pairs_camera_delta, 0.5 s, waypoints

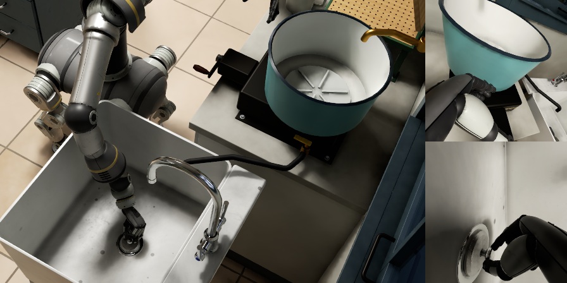R -272 324 1996, -35 91 22, 91 39 -15, 9, tips 13 24 104, 13 54 105, 6 38 52, -9 35 47, -18 35 43. L 140 -410 1872, -63 78 3, -78 -62 -10, 81, tips 13 10 103, 18 -89 104, 3 -89 105, -11 -90 102, -24 -88 86. Camera 1896, 9 -54 -84

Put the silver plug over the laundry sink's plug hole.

R: position x=+2 y=-11 z=-16 grip=+9 thumb thumb_x=+0 thumb_y=-8 thumb_z=+0 index index_x=+0 index_y=+8 index_z=+0 middle middle_x=+0 middle_y=+0 middle_z=+2 ring ring_x=+0 ring_y=+0 ring_z=+0 little little_x=+0 little_y=+0 little_z=+0 | L: position x=+0 y=+0 z=+0
